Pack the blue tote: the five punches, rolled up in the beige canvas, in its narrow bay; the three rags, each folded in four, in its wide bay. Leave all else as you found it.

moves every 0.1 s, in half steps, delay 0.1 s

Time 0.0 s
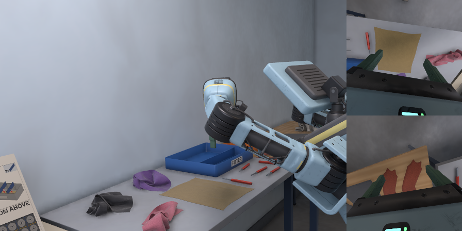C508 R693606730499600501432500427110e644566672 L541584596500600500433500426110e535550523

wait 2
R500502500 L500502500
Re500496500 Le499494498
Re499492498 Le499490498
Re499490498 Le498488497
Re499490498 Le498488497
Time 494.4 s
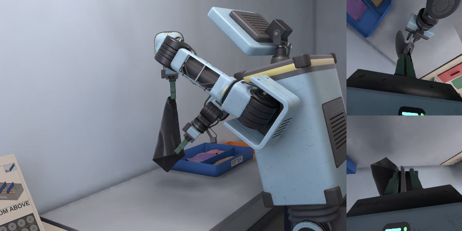C508 R498596633434573515478499403023e576542687 L496542640500600500496500400003e499497564

R500500500500500500493
hold
R500500500500500500494
hold
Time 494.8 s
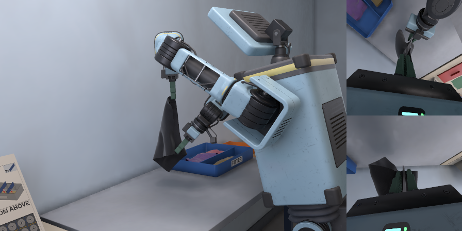C508 R498596633434573515478499403009e576542687 L496542640500600500496500400003e499497564

R500500500500500500497
hold
R500500500500500500507
hold
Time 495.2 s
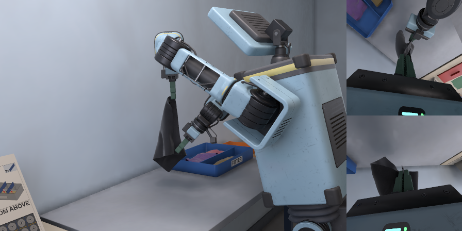C508 R498596633434573515478499403003e576542687 L496542640500600500496500400003e499497564

R500500500500500500491
hold
hold
hold
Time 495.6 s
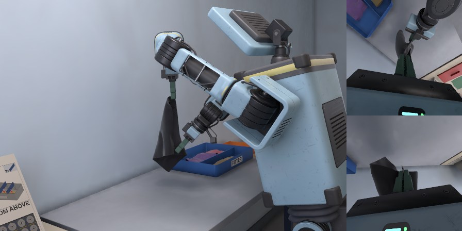C508 R497596633434573515478499403002e576542687 L496542640500600500496500400003e499497564

hold
hold
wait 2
R516494513502498499500 L492502483500506500500
R529488528500494497500 L485504468500512500500
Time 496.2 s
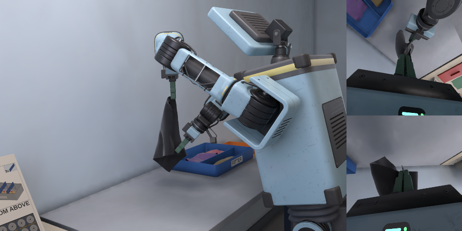C508 R498596633434574515478500402002e576542687 L496542640500600500495500400003e499497564

R535482528499492496500 L485504461500512500500
R535480526499492496500 L488508459500512500500
R535476526499494496500e539472527 L491508456500514500500e483498455
R536476523501494494500 L494510457499514498500e485498458
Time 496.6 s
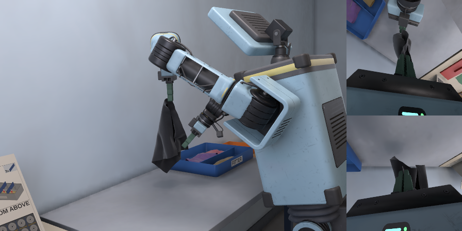C508 R506592639435575511483500401002e583538694 L493544631500600500485500401003e494498556

R539470517500490490500 L498510456499514498500e484502457
R545468515499488483500 L498516453500516500500e481506454
R548464513500486480500 L503518449500518500500e483504447
R549454507500486480500 L508514445500518500500e486504450
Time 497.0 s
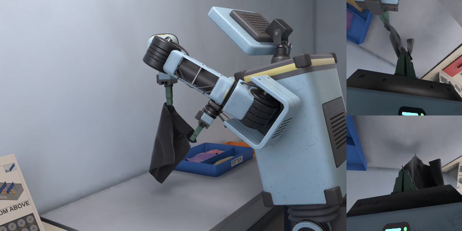C508 R515585643442581506490501400002e592531699 L492547621500600500474500404003e490498546

R551456500498486478500 L516518446500518500500
R549458494500488480500 L523520451500516500500
R548460490500488477500 L530524454499516498500
R549460484500486474500 L537524453499516498500
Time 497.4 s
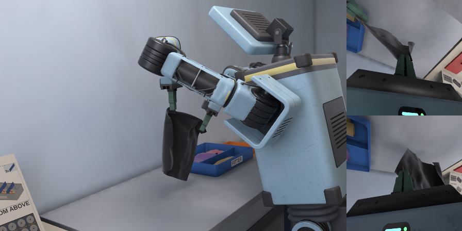C508 R526576643454589500501501400002e600522701 L496551610500600500461500408003e487500535

R552462479502486473500 L543528451500514500500e495506461
R556462474503488472500 L547528450500514500500e497502461
R553468471503488472500 L547526450500514500500e498504466
R550472470503486475500 L547520453500514500500e498504466
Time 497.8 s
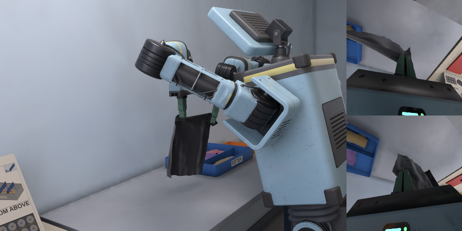C508 R538568637473596498510501401002e600516700 L506557599500600500451500413003e486502527

R546482471503488478500 L542516457499512498500e500502474
R541486475504492482500 L540514461497510500500
R539490475503492485500 L540512463497508500500
R539492475503492485500 L540510466498506501500
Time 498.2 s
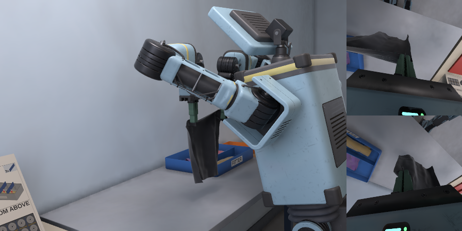C508 R547563631488599499519501402002e597510696 L516560591500600500443500417003e486502520

R539494475503492485500 L539508469498506501500
R535494477502492486500 L536506472499506498500
R522498485501496492500 L521504481
hold
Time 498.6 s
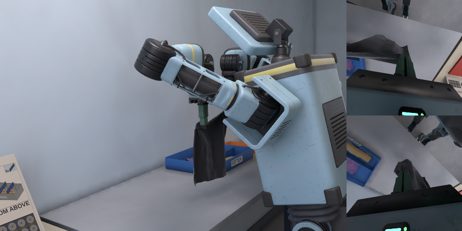C508 R555562625499600500525500403002e593508692 L524562585501600501440501420003e486502518

hold
L498500501
R500500503500500500500
hold
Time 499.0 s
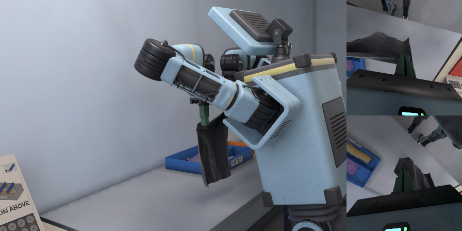C508 R555562625500600500526500403002e593508692 L524562584501600501440501420003e486502517

hold
hold
hold
hold
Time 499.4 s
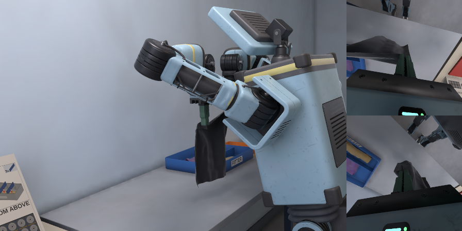C508 R555562625500600500526500403002e593508692 L524562584501600501440501420003e486502517

hold
hold
hold
hold
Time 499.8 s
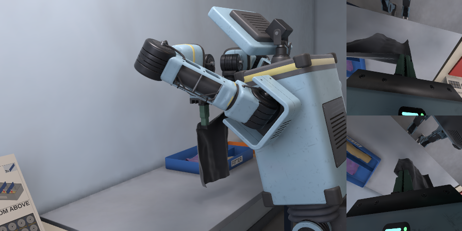C508 R555562625500600500526500403002e593508692 L524562584501600501440501420003e486502517

hold
hold
hold
hold
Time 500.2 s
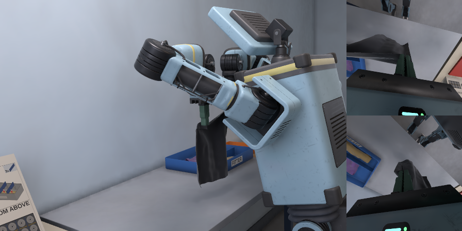C508 R555562625500600500526500403002e593508692 L524562584501600500440501420003e486502517

hold
hold
hold
hold
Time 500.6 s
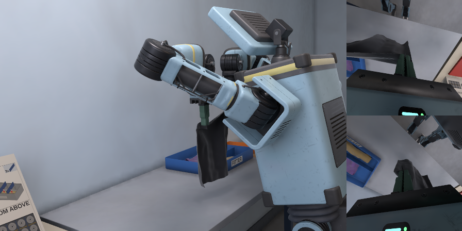C508 R555562625500600500526500403002e593508692 L524562584501600500440501420003e486502517

hold
hold
hold
hold
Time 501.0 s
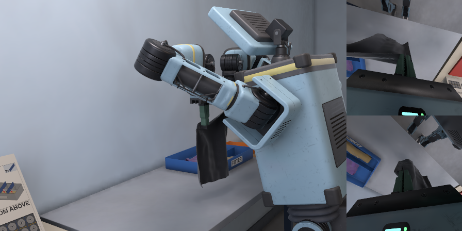C508 R555562625500600500526500403002e593508692 L524562584501600500440501420003e486502517

hold
hold
hold
hold
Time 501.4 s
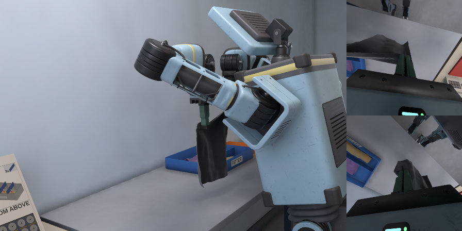C508 R555562625500600500526500403002e593508692 L524562584501600500440501420003e486502517

hold
hold
hold
hold
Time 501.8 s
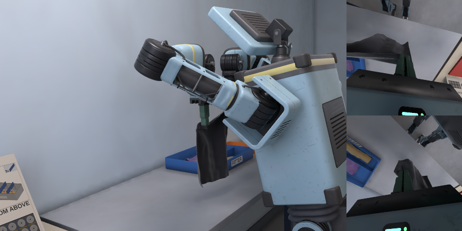C508 R555562625500600500526500403002e593508692 L524562584501600500440501420003e486502517

hold
hold
hold
hold
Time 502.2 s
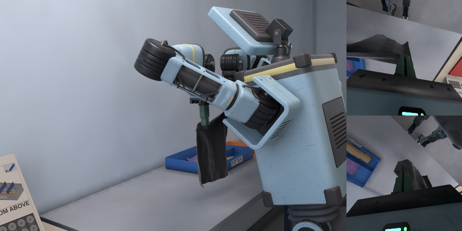C508 R555562625500600500526500403002e593508692 L524562584501600500440501420003e486502517

hold
hold
hold
hold
hold
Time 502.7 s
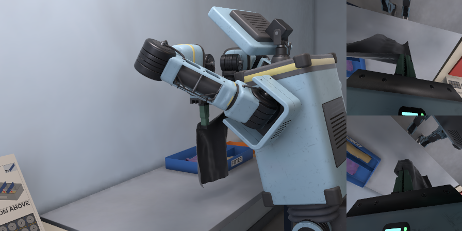C508 R555562625500600500526500403002e593508692 L524562584501600500440501420003e486502517

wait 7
R497510502 L501508502e503494508
R496518501e498504501 L502516503497502502500
R497524500e496508501 L501520504
R497526500498502501500e496510501 L501524504
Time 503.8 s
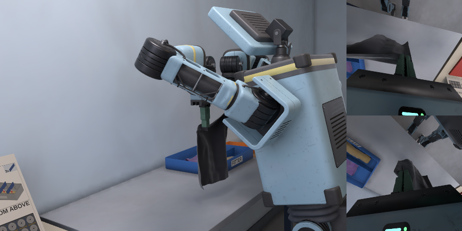C508 R555564625500600501526501403002e592508692 L525564585500600500439500421003e486501519

R496530498 L500528503
R493532501 L498530504
R487536506 L489536509
R478540515 L480540516
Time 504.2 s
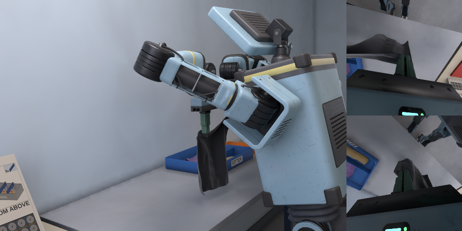C508 R554571625500600500525500403002e591511692 L525571586500600499439499421003e485503521

R469546522 L469544525
R462548530 L462548530
R459550532e493530508 L458552531e490526520
R456550532500500500500e494528505 L458550533501500502500
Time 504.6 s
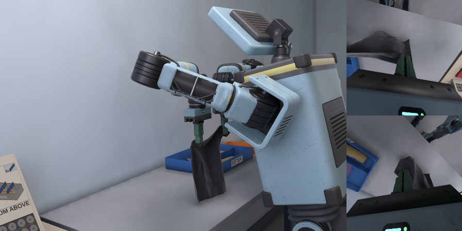C508 R547581630500600500525500403002e589518694 L517581591500600499439499421003e482509525

R455552533e491532502 L456550535
R453552534 L453552534
R453552534 L453552534
R453548534 L454548536
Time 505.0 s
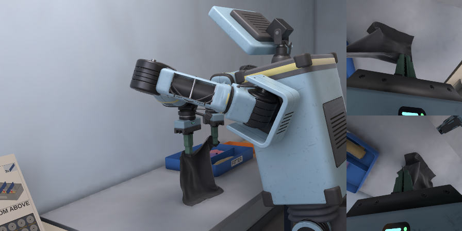C508 R537592638500600500524500403002e587525695 L508592598500600499439499420003e480515530

R455544533 L454544536
R456544532 L456544535
R453544534 L453544534
R452544536 L452544536
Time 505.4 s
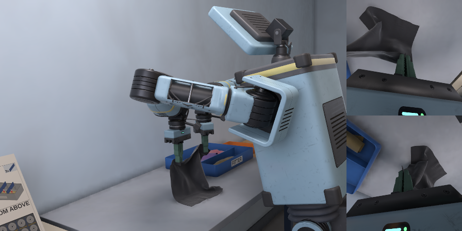C508 R527602645500600500525500403002e585532694 L498602606500600499439499420003e478522536

R453544534 L454542536
R456540532 L456540535e500522533
R461534528e484518490 L462534530
R469528525e486514488 L469528525
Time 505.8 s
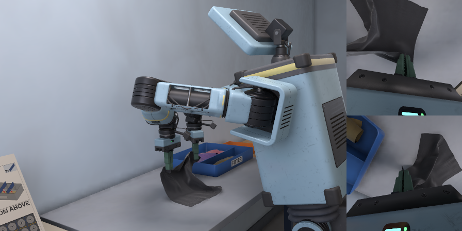C508 R517611653500600500524499403002e581539692 L487611614500600499439499420003e478528543

R476518519e490510490 L475518517
R486514511 L486512511
R499506498 L500506500
R511498491 L511498491
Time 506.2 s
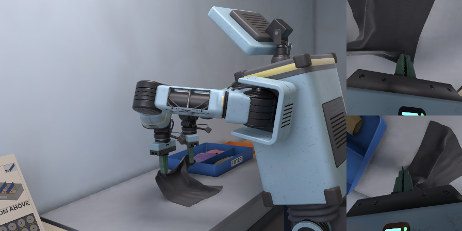C508 R513615656500600500524500403002e579541690 L483615617500600499439499421003e478532546

R522494483 L522494483
R531494478 L530494476
R534494476 L533494474
R534496476 L533496474
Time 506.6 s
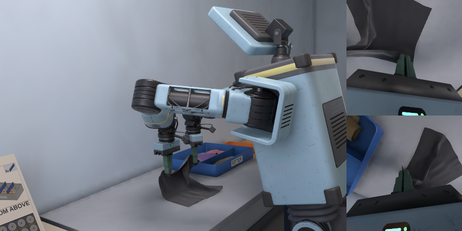C508 R518614652500600500525500403002e580541691 L488614613499600499439499420003e478530544

R533500474 L534502476
R531506475 L533508477
R533514477 L531514475
R531518478 L530516476
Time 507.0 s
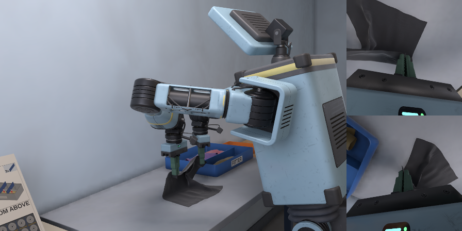C508 R525615647500600500525500403002e582540693 L496615607499600499439499420003e477530540

R519512485 L520510487
R506504495499498498500 L506504495
hold
hold
